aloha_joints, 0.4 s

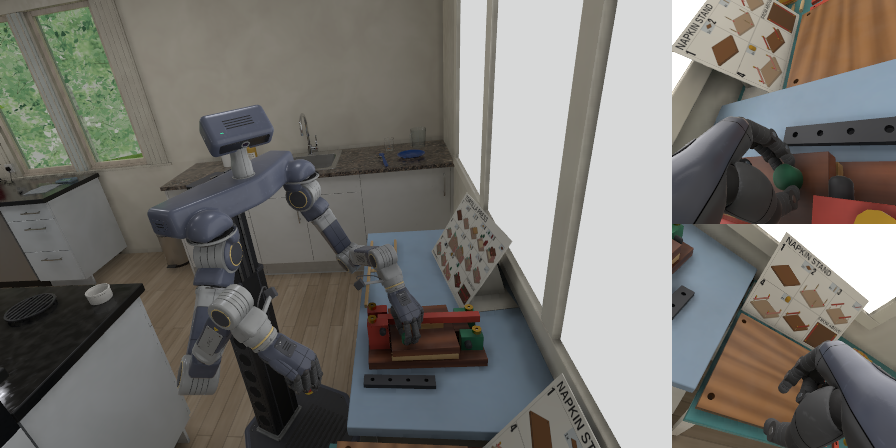R joints 73 45 -41 115 55 -105 -6, 414 -359 242, 0 0 -100, 99 17 0, 18, tips 15 24 125, 16 69 125, 7 44 74, -10 40 66, -22 39 59. L joints 12 30 -44 93 21 -77 3, 504 2 94, 0 0 -100, -82 58 0, 22, tips 15 -33 123, 24 -68 125, 6 -71 126, -10 -40 64, -21 -39 57. Torso joints 658. Base. Camera 820 -788 887, -48 76 -43, 87 47 -13
[0.203, 0.532, -0.770, 1.624, 0.370, -1.347, 0.044, 0.23, 0.015, -0.033, 0.123, 0.024, -0.068, 0.125, 0.006, -0.071, 0.126, -0.010, -0.040, 0.064, -0.021, -0.039, 0.057, 1.274, 0.791, -0.715, 2.009, 0.953, -1.832, -0.111, 0.19, 0.015, 0.024, 0.125, 0.016, 0.069, 0.125, 0.007, 0.044, 0.074, -0.010, 0.040, 0.066, -0.022, 0.039, 0.059, 0.658, 0.000, 0.000, 0.000]

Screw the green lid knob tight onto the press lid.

[0.118, 0.498, -0.760, 1.658, 0.118, -1.403, 0.382, 0.06, 0.016, -0.040, 0.122, 0.023, -0.062, 0.124, 0.006, -0.065, 0.124, -0.010, -0.041, 0.062, -0.021, -0.041, 0.056, 1.272, 0.791, -0.716, 2.012, 0.952, -1.832, -0.107, 0.18, 0.015, 0.023, 0.125, 0.016, 0.069, 0.125, 0.007, 0.044, 0.074, -0.010, 0.040, 0.066, -0.021, 0.039, 0.059, 0.658, 0.000, 0.000, 0.001]
